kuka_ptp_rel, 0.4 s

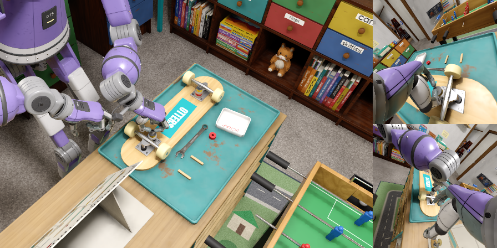R joints 98 71 -110 135 -126 35 -165, 332 -139 178, 0 0 -100, 50 87 0, 74, tips 15 2 124, 23 91 125, 6 91 125, -10 40 66. L joints 38 5 -52 98 -22 -105 87, 422 26 70, 1 -1 -100, -74 -67 0, 3, tips 18 -34 106, 19 -57 109, 6 -45 62, -10 -43 56. Torso joints 467. Base. Camera 827 -478 967, -30 53 -79, 80 59 9

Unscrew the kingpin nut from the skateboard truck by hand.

R: PTP_REL {A1 -0.01, A2 -0.05, A3 0.01, A4 -0.01, A5 -0.03, A6 0.03, A7 0.06}
R: GRIP(74.6)
L: PTP_REL {A1 1.74, A2 13.53, A3 -4.65, A4 9.59, A5 13.04, A6 17.41, A7 -18.93}
L: GRIP(9.3)
L: SET_thumb({thumb_x 0.1, thumb_y 4.5, thumb_z 0.2})
L: SET_index({index_x -0.1, index_y -4.1, index_z -0.1})
